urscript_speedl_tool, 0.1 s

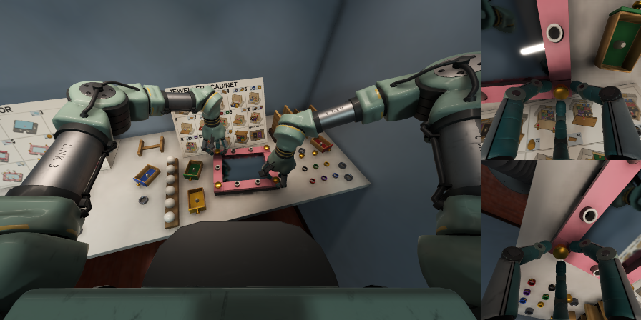R 138 518 338, 0 100 1, -17 0 99, 35, tips 0 -26 147, 22 13 147, -22 13 147. L -103 518 486, 0 100 0, -86 0 -51, 35, tips 0 26 146, 22 -12 147, -22 -13 147. Base. Head 0 50. Camera 1378, 0 77 64, 100 0 0

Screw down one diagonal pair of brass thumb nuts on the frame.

speedl(in_tool([-0.002, 0.004, 0.013, -0.06, -0.03, -0.22]), a=5) # right
rq_move(212) # right
set_thumb([0.000, 0.000, 0.000]) # right
set_index([0.000, 0.000, 0.000]) # right
set_middle([0.000, 0.000, 0.000]) # right
speedl(in_tool([-0.002, 0.008, 0.010, 0.02, 0.00, -0.31]), a=5) # left
rq_move(210) # left
set_thumb([0.000, 0.000, 0.000]) # left
set_index([0.000, 0.000, 0.000]) # left
set_middle([0.000, 0.000, 0.000]) # left
set_base([0.000, 0.000, 0.00])
set_head([0.00, 0.00])
